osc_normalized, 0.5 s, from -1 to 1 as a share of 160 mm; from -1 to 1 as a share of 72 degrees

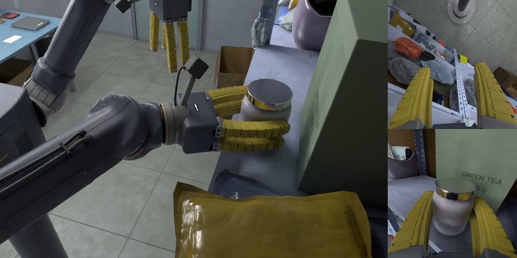R 759 -45 1576, 87 49 -6, 49 -87 -1, 74. L 518 150 1540, 0 0 -100, -65 76 0, 89. Camera 733 -470 1888, -18 74 -65, 96 26 3

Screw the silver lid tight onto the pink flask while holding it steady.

[0.008, 0.012, -0.033, 0.000, 0.000, 0.000, -0.17, 0.000, 0.001, 0.000, 0.000, 0.000, 0.000, -0.62]
